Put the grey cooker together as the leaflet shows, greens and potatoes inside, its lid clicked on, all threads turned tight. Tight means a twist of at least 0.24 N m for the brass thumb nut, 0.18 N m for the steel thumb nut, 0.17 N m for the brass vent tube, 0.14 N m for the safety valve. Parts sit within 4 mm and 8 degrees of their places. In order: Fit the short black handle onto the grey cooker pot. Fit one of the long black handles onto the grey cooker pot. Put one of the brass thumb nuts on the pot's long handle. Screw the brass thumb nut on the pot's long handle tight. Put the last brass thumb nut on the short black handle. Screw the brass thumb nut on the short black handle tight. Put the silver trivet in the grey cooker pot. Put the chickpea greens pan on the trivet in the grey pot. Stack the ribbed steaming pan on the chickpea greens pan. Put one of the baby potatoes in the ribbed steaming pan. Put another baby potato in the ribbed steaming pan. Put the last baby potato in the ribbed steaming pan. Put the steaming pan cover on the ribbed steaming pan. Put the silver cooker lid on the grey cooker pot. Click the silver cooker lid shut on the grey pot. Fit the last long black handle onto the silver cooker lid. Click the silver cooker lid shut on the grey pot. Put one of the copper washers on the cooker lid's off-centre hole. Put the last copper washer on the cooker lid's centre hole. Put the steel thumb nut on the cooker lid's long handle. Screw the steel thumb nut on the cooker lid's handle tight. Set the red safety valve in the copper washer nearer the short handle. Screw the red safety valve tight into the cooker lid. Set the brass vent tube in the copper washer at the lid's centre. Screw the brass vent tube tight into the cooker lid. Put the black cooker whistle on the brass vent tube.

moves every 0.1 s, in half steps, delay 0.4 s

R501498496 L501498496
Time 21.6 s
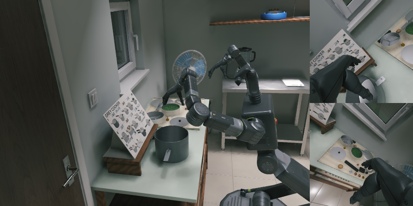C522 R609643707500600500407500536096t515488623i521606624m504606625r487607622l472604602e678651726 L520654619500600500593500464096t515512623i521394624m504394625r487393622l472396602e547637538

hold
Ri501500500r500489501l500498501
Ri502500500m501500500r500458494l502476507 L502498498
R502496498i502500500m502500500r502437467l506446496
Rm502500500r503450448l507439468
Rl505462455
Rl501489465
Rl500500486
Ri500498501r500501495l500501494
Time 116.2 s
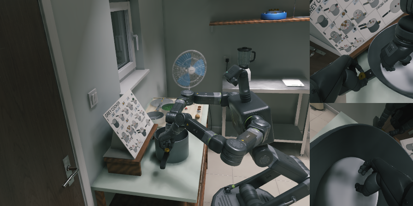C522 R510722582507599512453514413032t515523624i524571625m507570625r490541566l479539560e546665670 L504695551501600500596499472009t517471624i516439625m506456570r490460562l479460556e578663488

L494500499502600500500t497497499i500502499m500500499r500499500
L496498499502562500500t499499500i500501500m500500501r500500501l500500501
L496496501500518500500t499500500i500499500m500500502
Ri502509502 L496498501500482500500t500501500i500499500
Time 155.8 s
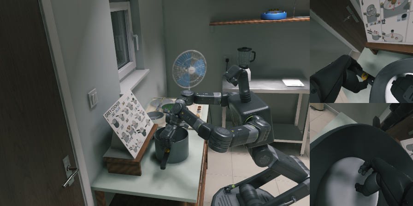C522 R510722581507599512453514413032t515523624i524570625m507570625r490541566l479539560e546666669 L504691550500600500574500567021t515477624i514427627m506456574r490460566l479461559e567654502

L500506502
hold
hold
hold
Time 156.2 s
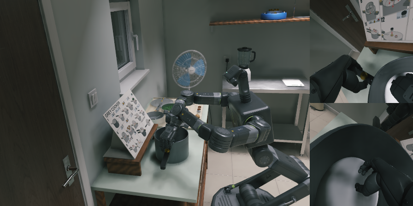C522 R510722581507599512453514413032t515523624i524570625m507570625r490541566l479539560e546666670 L505693550500600500574500567021t515477624i514427627m506456574r490460566l479461559e567654502

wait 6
Ri500499502 L502502502t500497500i500506500
Li500509500
Li500510500
Ri500499501 Lt500497500i500510500
L500500502t500497500i499505500
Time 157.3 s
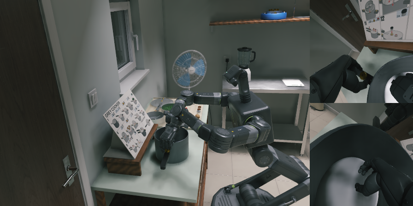C522 R510722581507599512453514413032t515523624i524570625m507570625r490541566l479539560e546666670 L505694550500600500574500567021t515477624i514427627m506456574r490460566l479461559e567654502

Lt500497500
Lt500496500
Ri500499500 Lt499500500i500507499
Ri500500499 Lt501488497i503524493m500500498r500500499l500500499
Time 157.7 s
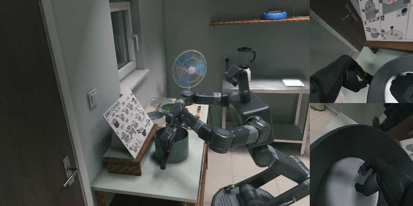C522 R510722581507599512453513413032t515523624i524570626m507570625r490541566l479539560e546666670 L505694550500600500574500567013t515473624i515435628m506456574r490460566l479461559e567655502

Lt502476491i506536485m500500497r500500497l500500497
Lt504467486i509543478m500500497
Ri500500501 Lt503466485m500500497r500500497
L503500506500506500500m500500497r500500497l501499498
Ri500500502 L503500506500514500500m500500497l501499498
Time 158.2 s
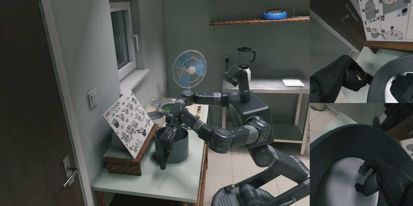C522 R510723581507599512453514413032t515523624i524570625m507570625r490541566l479539560e546666670 L504694550500600500574500568010t515471624i515437628m506456573r490460565l479461559e567655502

Rm499501501 L501500504500522500500i509542478m500500497r500500497l501499498
L501500504500528498500t502468486m500500497l500500498
L501500504502530498500m500500497r500499497l500500498
Rm500500501 L501500506502530500500
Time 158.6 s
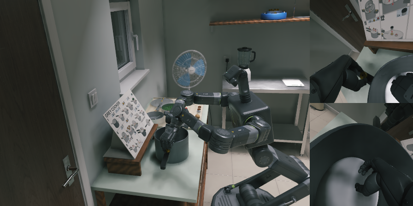C522 R510723581507599512453514413032t515523624i524570624m507570625r490541566l479539560e546666670 L505694550500600499575501566009t516471624i515438628m506456570r490460561l479460555e567655502

L501500504500522500500t500468486m500500497r500499498l500499498
L502500502500514500500
L502500502500510498500
L502500502500510498500t498468486i509543477m500499499r499499499l500499499
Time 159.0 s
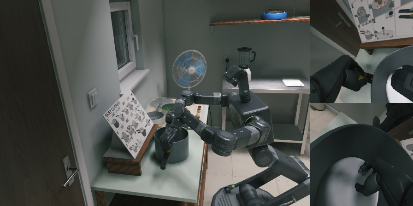C522 R510722581507599512453514413032t515523624i524570625m506570625r490541566l479539560e546666670 L504695550500600500586500551008t518470624i515438628m507456566r490460558l479460553e570656498

L502500502500510500500
Rm501501500 L502498502500510500500
L502500502500514500500r500498499
L502500502500520500500
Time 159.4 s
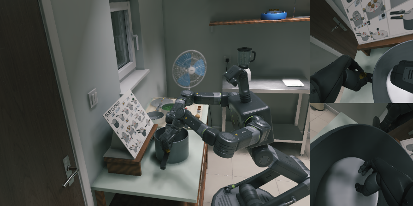C522 R510722581507599512453514413032t515523624i524570625m506570625r490541566l479539560e546666670 L504695550500600500591500542008t519470624i515438628m507456564r490459557l478459551e571657496

L502500502500522500500
L502500502500522498500t495469486e514502486
L502500502500518498500
L502498502500512500500
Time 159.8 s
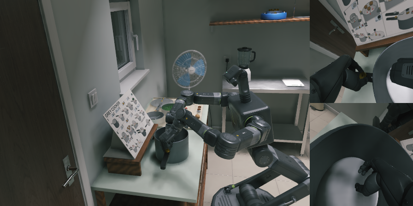C522 R510722581507599512453514413032t515523624i524570625m507570625r490541566l479539560e546666670 L504695550499600500594501535008t520470624i515439627m507455563r490457556l478458551e572657495

L502500502500510500500
L502500500500510500500
L502498500500510498500t493469487
L502498500500508498500
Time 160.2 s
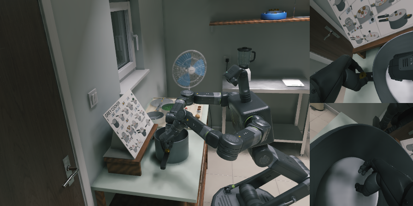C522 R510722581507599512453514413032t515523624i524570625m507571625r490541566l479539560e546665670 L504695550500600500597500523008t521470624i515439627m507455563r490457556l478458551e575658492

Rm499500500 L502500500500508500500
L502500500500508500500
L502500502500510500500t492469486
L502500500500510498500
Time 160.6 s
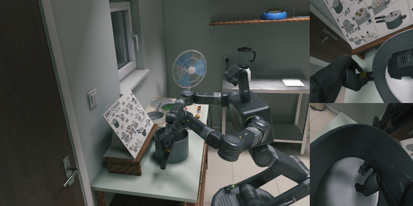C522 R510722581507599512453514413032t515523624i524570625m507570625r490541566l479539560e546665670 L504695550500600500599500517008t521470624i515439627m507455563r490457556l478458551e576659491

L502498500500510498500
L502498500498508500500t491469486i508544476
L502500498498508500500
L501500492498506500500i507541477
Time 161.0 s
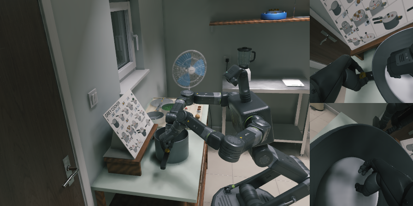C522 R510722581507599512453514413032t515523624i524570625m506570625r490541566l479539560e546665670 L504695550499600500599501512008t520470624i515439627m507455563r490457556l478458551e576659491

L500498484498506500500t504472488i506532481
Ri499497501 L494498485500506500500t506472488i504519489
Ri499496501 L492498485500506500500
L492498485498508500500t506471487i504520487
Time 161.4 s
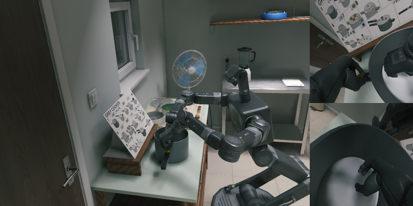C522 R510722582507599511453513413033t515523624i524572626m506570625r490541566l479539560e546665670 L505695552500600500600500505000t514465622i519461620m507455563r490457556l478458551e576659490

Ri500496500 L494500485498512500500t507467486i505521485
Ri500496500 L492500485500516500500
L489500490500514502500t508466485
Ri500496500 L489500492500510502500
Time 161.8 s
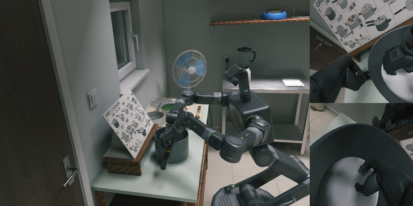C522 R510722581507599511453513413033t515523624i524572626m506570625r490541566l479539560e546666670 L505694552500600501600500500000t513465623i519463620m507455563r490457556l478458551e577660490

L489500492498508500500
L489500492498506500500
Ri500495499 L489500492500506502500
L489500492500508502500t509467485
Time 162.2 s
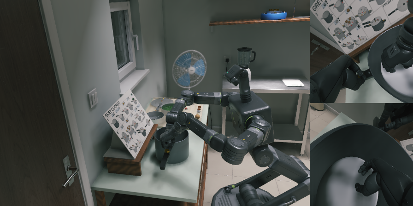C522 R510722581507599512453513413033t515523624i524571626m506570625r490541566l479539560e546666669 L506694551500600500600500491000t510465623i519464620m507455563r490457556l478458551e579661488

L489498492500510502500
Rm501500500
R504538517m501501501
R504540517i500499501 L498500502500500500500i504517487
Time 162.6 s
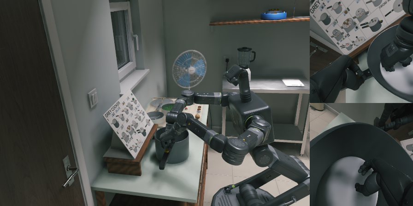C522 R510722581507599512453513413033t515523624i524571625m506570625r490541566l479539560e546666669 L506695551500600500599500485000t509464623i520466619m507455563r490457556l478458551e579661488

Ri499500502
Ri499501502m500502502 Lt509470486i504514489
Ri500503502 Lt507474487i503509492
Ri500504502m500503502 Lt507475487
